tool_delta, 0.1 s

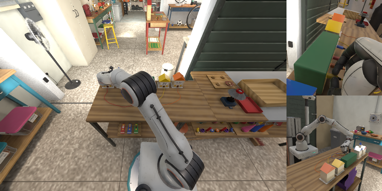R -81 617 620, 20 89 41, 98 -19 -6, 0, tips 22 52 154, 26 78 157, 9 64 89, -15 61 79, -31 59 72. Camera 1516, 0 77 64, 100 0 0

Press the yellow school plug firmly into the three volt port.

R500501500500500500501t506517492i504483489m500499500r500501500l501499500
